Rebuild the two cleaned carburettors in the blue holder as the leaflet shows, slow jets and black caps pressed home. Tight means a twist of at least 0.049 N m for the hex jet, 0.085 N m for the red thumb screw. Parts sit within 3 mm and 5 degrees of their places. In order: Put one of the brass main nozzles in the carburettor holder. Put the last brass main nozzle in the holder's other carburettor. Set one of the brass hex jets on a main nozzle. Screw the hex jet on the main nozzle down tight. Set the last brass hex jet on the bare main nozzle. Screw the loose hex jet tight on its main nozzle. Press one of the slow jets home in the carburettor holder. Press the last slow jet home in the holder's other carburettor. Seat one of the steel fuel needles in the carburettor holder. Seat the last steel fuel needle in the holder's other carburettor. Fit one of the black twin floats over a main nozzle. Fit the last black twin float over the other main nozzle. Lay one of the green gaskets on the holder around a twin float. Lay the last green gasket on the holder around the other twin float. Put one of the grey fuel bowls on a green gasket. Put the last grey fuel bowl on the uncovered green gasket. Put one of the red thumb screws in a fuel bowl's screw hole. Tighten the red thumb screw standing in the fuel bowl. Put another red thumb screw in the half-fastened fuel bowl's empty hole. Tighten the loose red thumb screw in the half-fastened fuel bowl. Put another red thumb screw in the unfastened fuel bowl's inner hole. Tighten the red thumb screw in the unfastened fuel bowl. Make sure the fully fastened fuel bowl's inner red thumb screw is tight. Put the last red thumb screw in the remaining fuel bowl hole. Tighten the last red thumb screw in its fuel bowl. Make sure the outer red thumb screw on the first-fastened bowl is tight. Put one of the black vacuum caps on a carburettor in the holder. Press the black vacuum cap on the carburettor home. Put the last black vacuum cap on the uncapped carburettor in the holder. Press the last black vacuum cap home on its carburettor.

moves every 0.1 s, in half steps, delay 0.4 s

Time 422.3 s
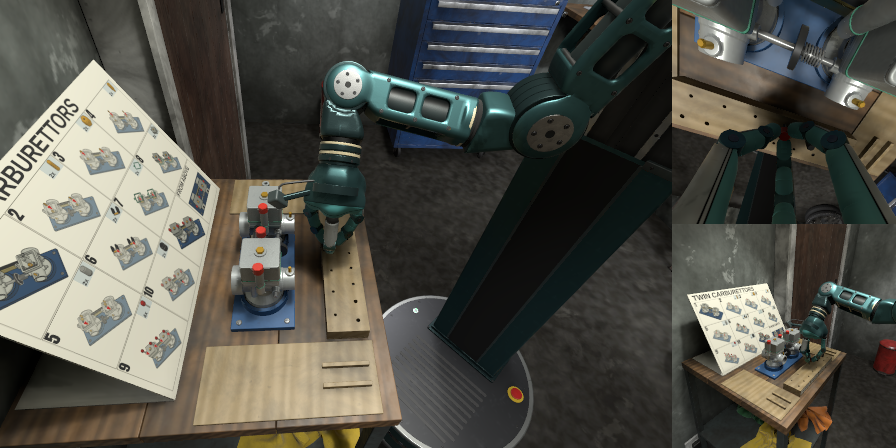C546 R506612352500600500509500600010t500487653i512507653m489506654e573553360

R500472500
R500458500
R500440500
R500420500
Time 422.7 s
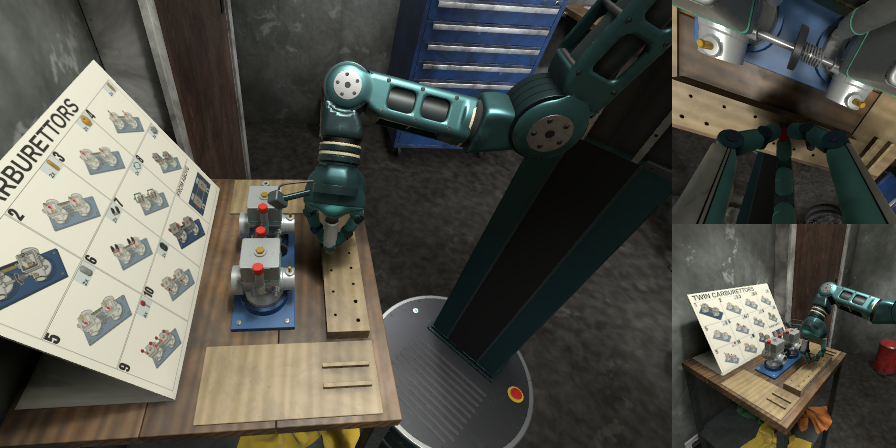C546 R506611352500600500509500600009t500487652i511507652m489506652e573553360

R491410505500498504500
R478412513501496509500
R461426521500496511500
R446444528499494513500
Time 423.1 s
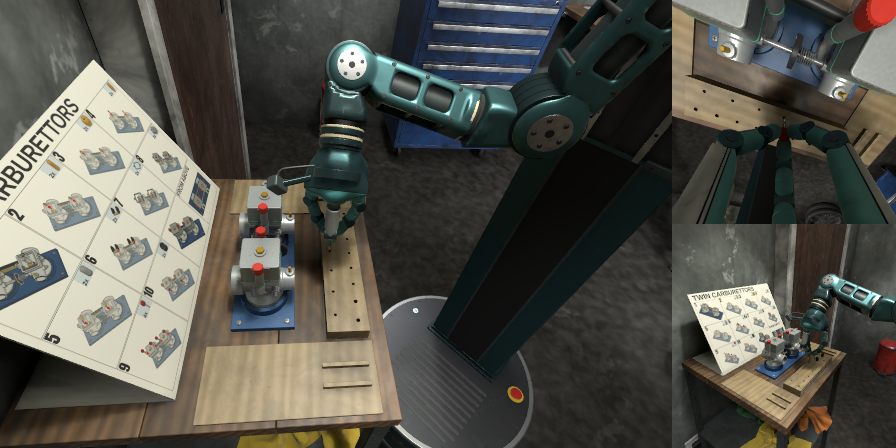C546 R506602352500600500509500600009t500487652i511507652m489506652e572553360

R429464536500490511500
R416484544502488505500
R416494544503488499500
R428498536501490492500
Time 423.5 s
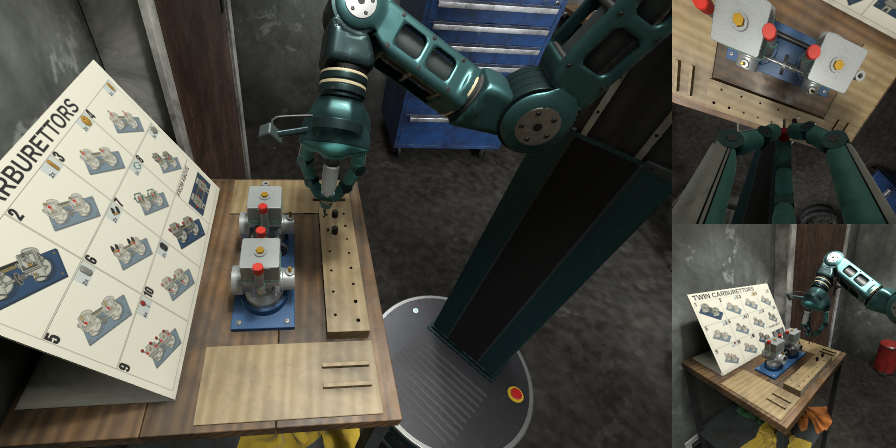C546 R501585355493600500507501600009t500487652i511507652m489506652e565550363

R444498527501492487500
R460500520499496487500
R476500512500498489500
hold
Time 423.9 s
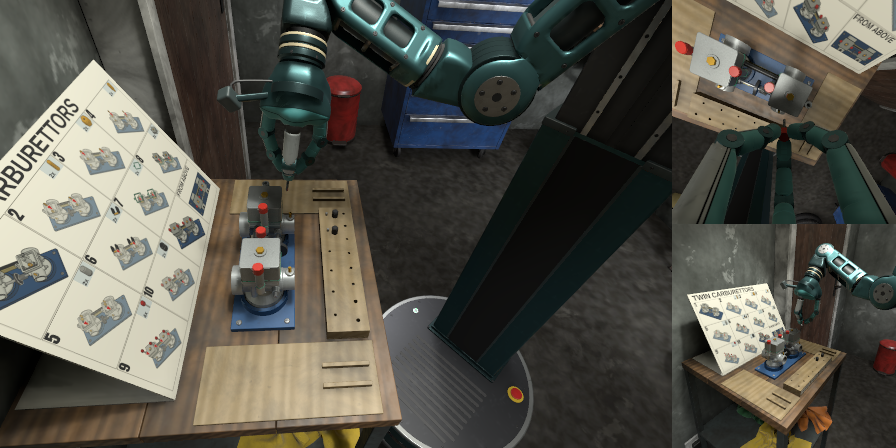C546 R484582364491600500498500600009t500487652i511507652m489506652e549541368

R498498499
hold
hold
hold
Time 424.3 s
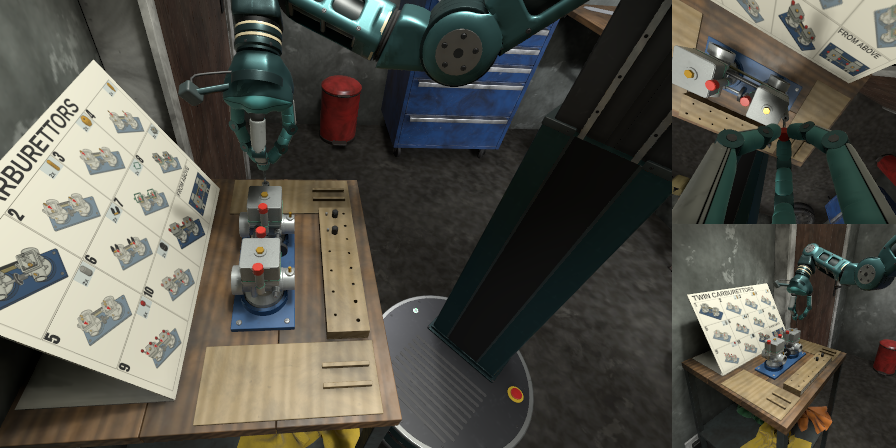C546 R477582367500600499496501600009t500487652i511507652m489506652e540533370

hold
hold
R502514501
R502528501497500501500
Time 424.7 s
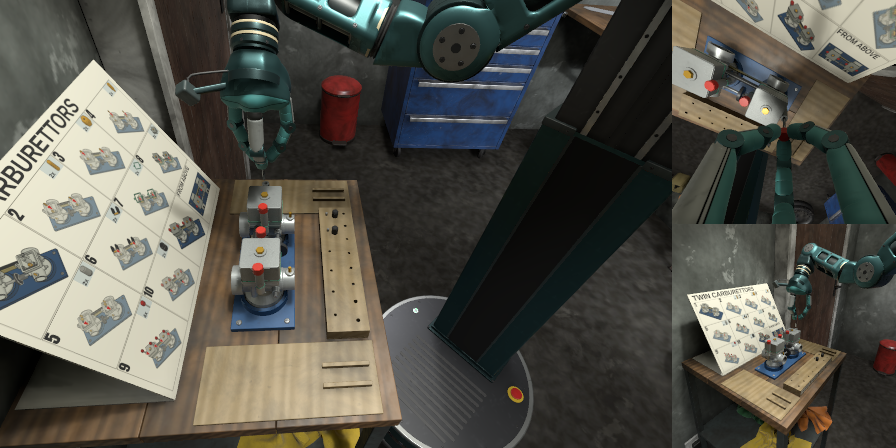C546 R477581367500600499496501600009t500487652i511507652m489506652e540534370

R502540501
R502542501
R500536500499500502500
R500526500499506502500
R500512500500542500500
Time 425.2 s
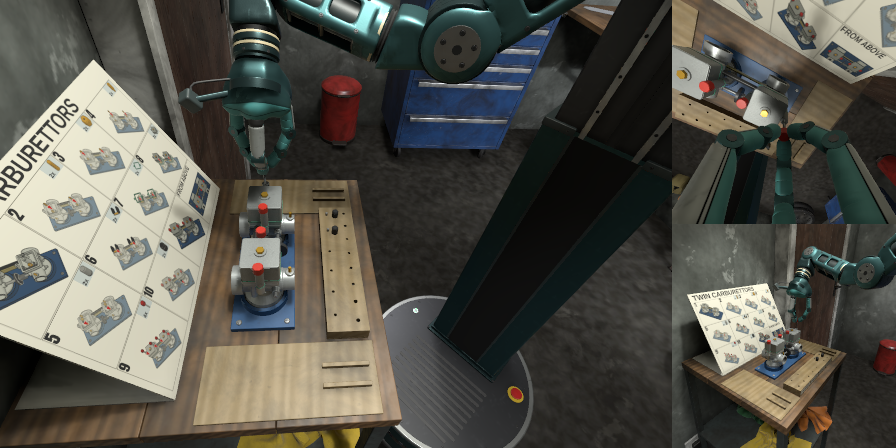C546 R477586367500600498496502600009t500487652i511507652m490506652e541534370

R500504500502582501500i493495496
R500500500502604501500
R500500500499610502500
R500500500499610502500
